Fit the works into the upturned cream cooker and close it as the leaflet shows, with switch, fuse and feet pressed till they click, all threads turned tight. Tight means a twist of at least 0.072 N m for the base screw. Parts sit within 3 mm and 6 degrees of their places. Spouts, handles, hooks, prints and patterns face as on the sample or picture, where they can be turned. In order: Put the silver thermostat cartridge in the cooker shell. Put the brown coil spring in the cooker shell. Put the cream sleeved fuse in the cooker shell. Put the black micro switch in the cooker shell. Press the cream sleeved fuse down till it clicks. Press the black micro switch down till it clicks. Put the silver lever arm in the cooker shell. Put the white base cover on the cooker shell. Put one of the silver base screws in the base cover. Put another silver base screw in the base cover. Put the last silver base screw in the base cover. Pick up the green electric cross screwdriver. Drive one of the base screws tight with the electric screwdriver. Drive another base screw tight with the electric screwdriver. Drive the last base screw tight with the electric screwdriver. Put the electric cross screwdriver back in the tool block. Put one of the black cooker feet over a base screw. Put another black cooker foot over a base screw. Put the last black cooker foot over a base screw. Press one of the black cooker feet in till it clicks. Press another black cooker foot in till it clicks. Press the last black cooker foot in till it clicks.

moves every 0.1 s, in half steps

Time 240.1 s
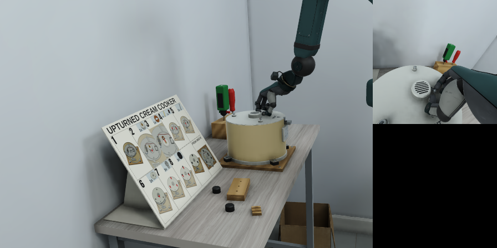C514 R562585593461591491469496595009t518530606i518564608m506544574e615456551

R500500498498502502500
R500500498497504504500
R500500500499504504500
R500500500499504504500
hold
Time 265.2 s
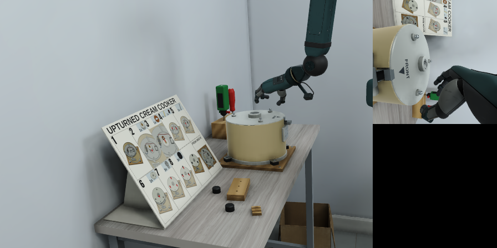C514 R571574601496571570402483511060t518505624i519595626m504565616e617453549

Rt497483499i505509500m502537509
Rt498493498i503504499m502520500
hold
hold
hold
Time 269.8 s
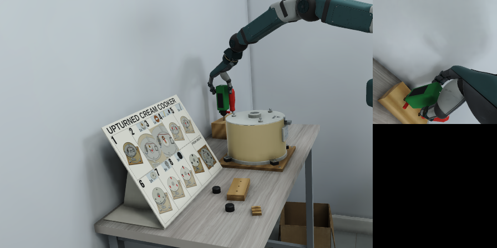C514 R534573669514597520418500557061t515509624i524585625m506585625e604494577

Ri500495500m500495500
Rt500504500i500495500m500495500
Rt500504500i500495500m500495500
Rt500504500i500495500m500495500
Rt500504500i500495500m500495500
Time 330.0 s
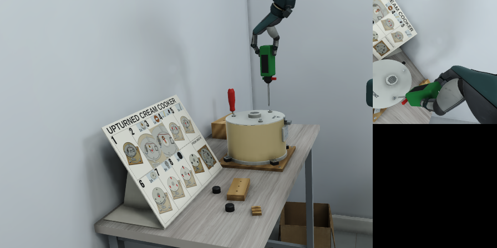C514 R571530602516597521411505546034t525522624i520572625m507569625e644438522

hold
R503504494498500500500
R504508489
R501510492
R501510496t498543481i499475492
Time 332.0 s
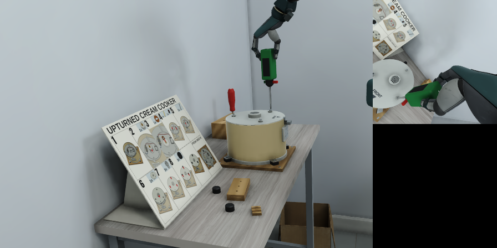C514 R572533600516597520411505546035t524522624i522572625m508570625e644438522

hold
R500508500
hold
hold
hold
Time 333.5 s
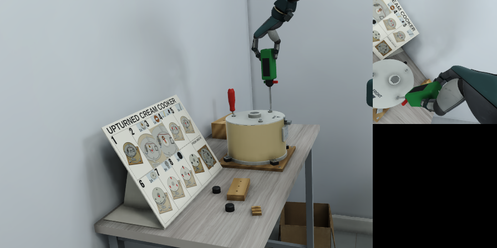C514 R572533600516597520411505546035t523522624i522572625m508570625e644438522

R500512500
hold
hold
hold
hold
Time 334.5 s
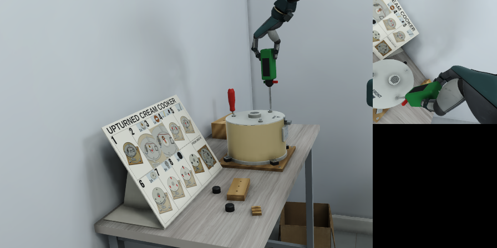C514 R572533600516597520411505546035t523522624i522572625m508570625e644438523

hold
hold
hold
hold
hold
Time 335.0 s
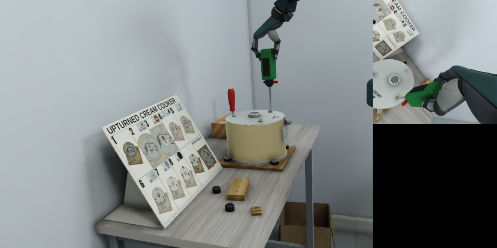C514 R572533600516597520411505546035t523522624i522572625m508570625e644438523

hold
hold
hold
hold
hold
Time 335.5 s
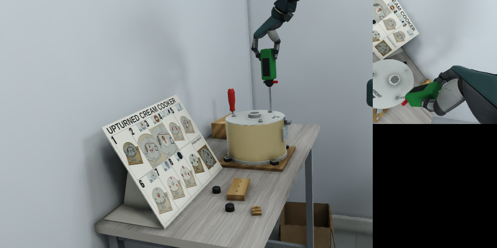C514 R572533600516597520411505546035t523522624i522572625m508570625e644438523

hold
hold
hold
hold
Rt501543481
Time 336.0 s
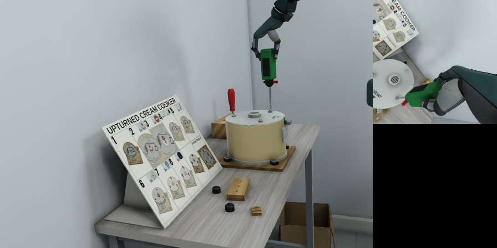C514 R572533600516597520411505546035t523522624i522572625m508570625e644438523

hold
hold
R502508498
R502502498
R502494500
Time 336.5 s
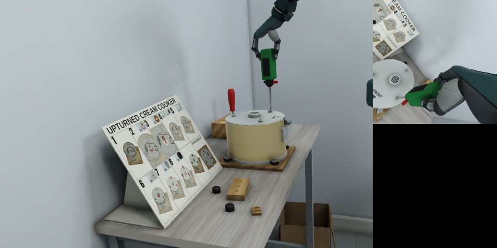C514 R572533600516597520411505546035t524522624i522572625m508570625e644438522

R502488500
R500484500
R500484500
hold
R500496500
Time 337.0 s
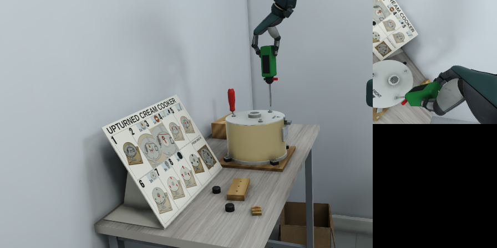C514 R572530600516597520411505546035t524522624i522572625m508570625e645438521

R500498500
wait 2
R500504500
R500508500502500500500
R500510500
R500508500
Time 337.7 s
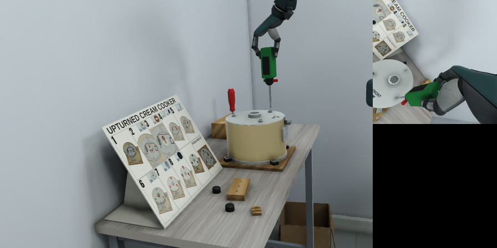C514 R572532600516597521411505546035t524522624i522572625m508570625e644438522

R500508500
R500508500
hold
hold
hold
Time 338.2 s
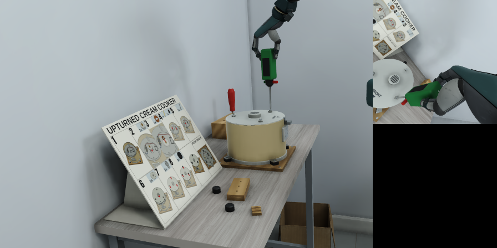C514 R572533600516597521411504546035t524522624i522572625m508570625e644438522

R500504500
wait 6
R500500500
hold
hold
R500502498
hold
hold
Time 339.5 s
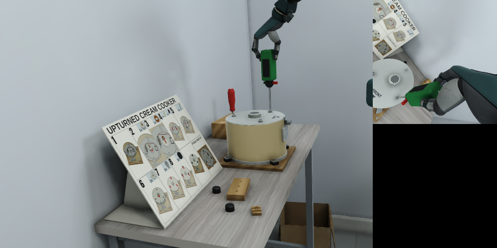C514 R572533600515597521411504546035t525522624i522572625m508570625e644438522

R500502500
hold
hold
hold
R500504500
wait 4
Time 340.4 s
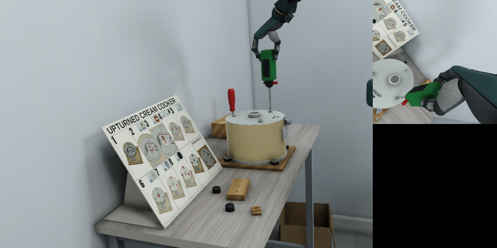C514 R572533600515597521411504546035t524522624i522572625m508570625e644438523

hold
hold
hold
R502506500
hold
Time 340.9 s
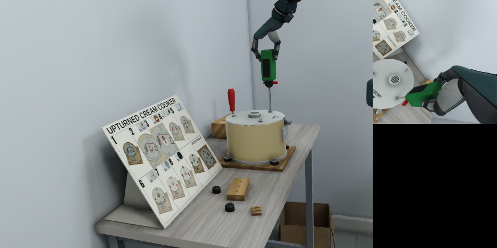C514 R571533600515597521411504545035t521522624i523572625m508571625e644438522

hold
R504506503
hold
Rt507543480m498479492
hold
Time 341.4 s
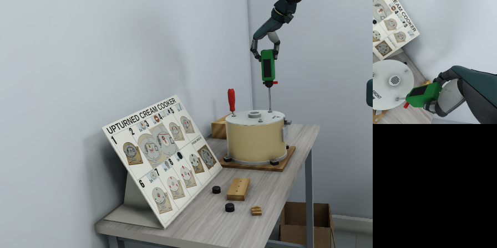C514 R571534599515597522411503545036t515521624i523571625m509572625e644438522

Rt511544480
hold
Rt513545480
Rt514545480
hold
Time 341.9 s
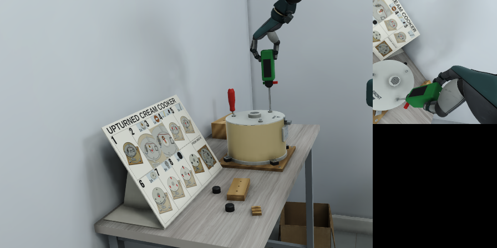C514 R571534599515597522411503545036t515521624i523570625m509572625e644438522

Rt515545479m496479492
hold
hold
hold
Rt514545479
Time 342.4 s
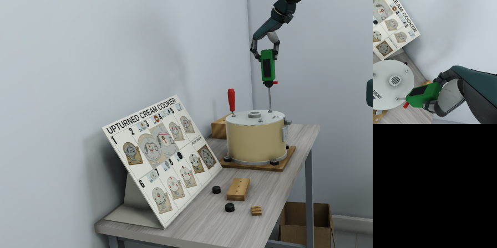C514 R571534599515596522410504544036t518521624i523571625m507571625e643438522

hold
R509498508
R507494505500502498500
R506494503500498498500
R504494501503496496500
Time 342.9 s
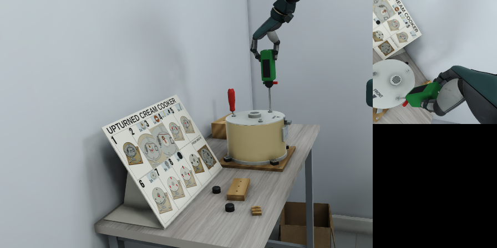C514 R571533599516596522409506542035t523520624i523571625m507569624e644438522

R500494500503494496500
R498494500503494496500
R498494500504494499500
R498490500504494499500t503544480m499484494
R500480500
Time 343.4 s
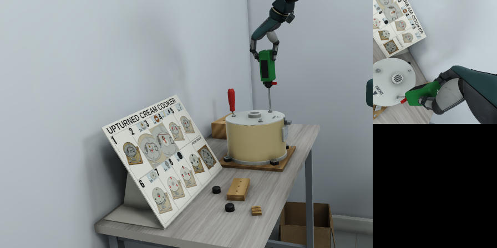C514 R570533598518595526407508535033t531522623i522572625m506567625e643438522

R500470500t499542482i498475492
R500458500t490542483i499476493m499482492
R497450504
R498466510498504502500
R488496530498506500500
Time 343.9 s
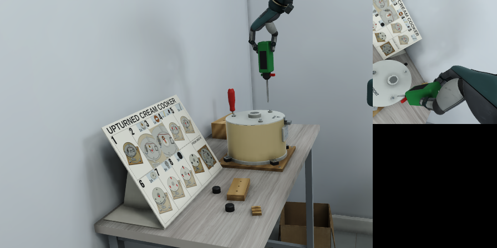C514 R569526600517595526407507537033t527522624i521573626m505568625e645438521

R474512552498506500500
R468516565500508502500t496542482
R463520579500508502500
R458522592500510502500
R455524597500510502500t498542481
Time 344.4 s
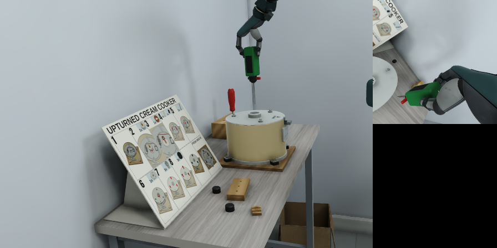C514 R559531621518596523410506544034t526522624i522573626m505569625e632443536

R456524596500508502500
R456522594500508502500
R456522594500508502500
R456526594501508504500
R456528594501508504500t498542482i499475492
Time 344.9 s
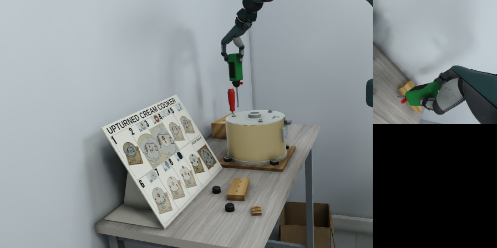C514 R547538647518596520414505551033t528522624i522573626m505568625e618458556

R456530594500506502500
R459532588500506502500
R463532579502506502500
R470526564502504502500
R477520545502502502500t498542481
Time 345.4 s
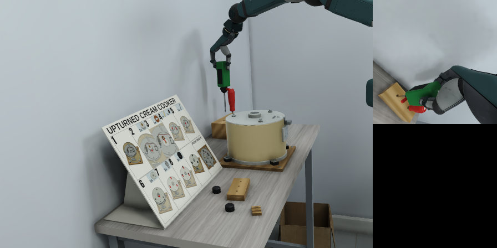C514 R537547668518597519416505555033t528523624i521573626m505568625e607483573

R487512528502502502500
R494504511
hold
hold
R500496500
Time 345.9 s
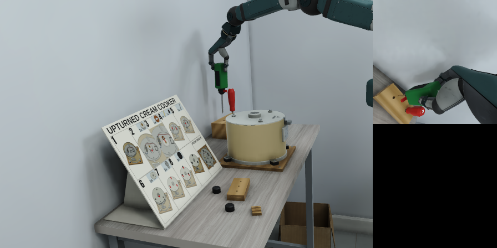C514 R536548670517597519417504555032t530523623i521573626m505567625e605490576

hold
hold
R498512498500496498500
R496526497501494496500
R496534497501494496500
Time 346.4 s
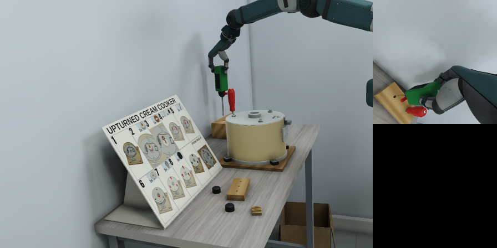C514 R535552670519596520415506553032t531523623i521573626m505567625e605491577

R498532498503494496500
R500526498
R500518498500500500500
R498510500t497541482m501483492
hold
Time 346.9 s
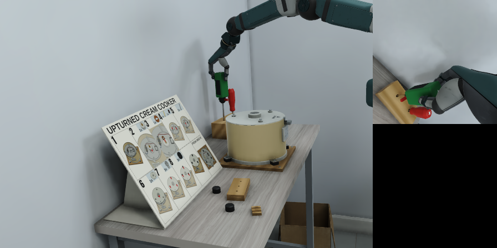C514 R535558670519596521414506551032t531523623i521573626m505567625e604493577

R500498498
hold
hold
R500510500
R500524500
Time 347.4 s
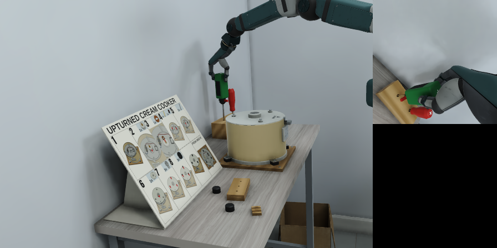C514 R535560670520596521415506551032t532523623i521573626m507567625e604494577

R498536498
R498540498
R500536498
R500530500
R500522500
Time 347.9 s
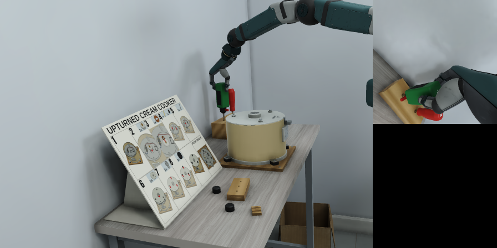C514 R535570670520596521415506551032t532523623i521573626m507567625e603497578

R498518500t496532490i500481495m499487495
Rt498511498i500493499m500495499
Rt500499500i500501500m500501500
Rt500497500i499503500m500503500
R500498498t500496500i499505500m500505500
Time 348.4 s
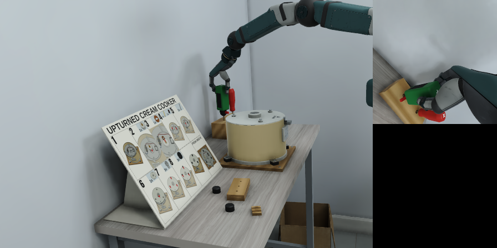C514 R535572670519596521414506551038t533520624i521575626m507570625e603499579

Rt492484500i500517499m500518499
Rt487483501i502515500m500518500
Rt486489501i502508500
Rt490497500i502500500
Rm500501500
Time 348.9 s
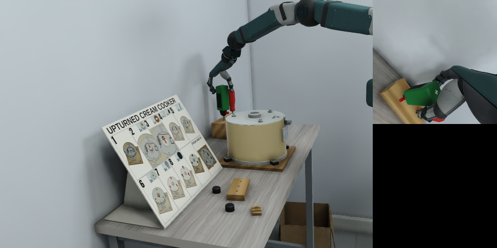C514 R535572670519596521414506552069t518505624i523588626m507588625e603498578

Rt497501500
hold
hold
R500484500
R500468500
R500452500
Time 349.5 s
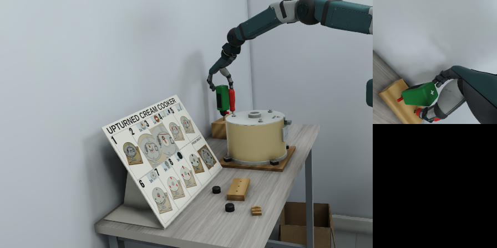C514 R535567670519596521414506552068t516505625i524588626m507588625e603497578

R500446498t499505500i500495500m500494500
R496456489500498500500t499511500i500489500m500488500
R492474478502496500500t500511500i500489500m500488500
R485498461502492500500t500510500i500494500m500495500
R476514443504490501500t500503500i500495500m500496500
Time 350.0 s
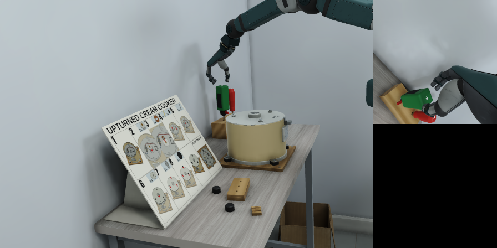C514 R532560664518596523412505548044t515518625i524577626m507577625e604489575

R469528427504488503500t500503500
R467536417502490502500t500503499i500497499m500497499
R467546417495496505500t501516497i499491498m499491498
R468556421489502504500t500501500i501500500m500499500
R467564425483506503500i501502501m500502501
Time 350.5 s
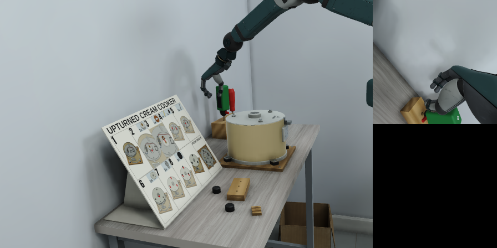C514 R524573642514597520410504544031t515525624i524571625m506571625e601481566

R467566425482508501500
R465566426480506498500
R465568426482506497500
R467570427486506501500
R467568427491508506500
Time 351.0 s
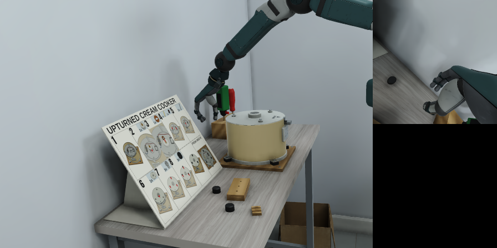C514 R515592622515599504413511549038t515520624i524573626m506574625e592488563

R469566425492508509500
R469568425492506509500
R472562434494506509500
R476552445495506507500
R483536458495504505500
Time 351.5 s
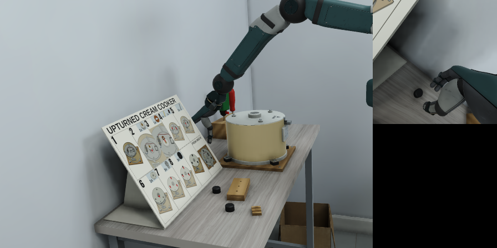C514 R507608605507600497416508553038t515520624i524573626m506574625e586494558

R489524472497502504500
R493510484
hold
R500500500
hold
R500502502
